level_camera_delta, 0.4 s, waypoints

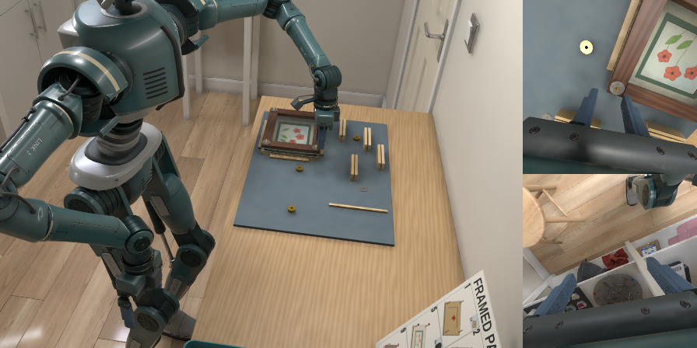R -226 987 791, 0 100 -1, 35 1 94, 110. L 209 921 1352, 0 100 -1, 1 1 100, 37. Base. Camera 1003, 2 61 79, 100 -4 0

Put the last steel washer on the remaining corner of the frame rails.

R501500500 L612515380500500500501 B500500500
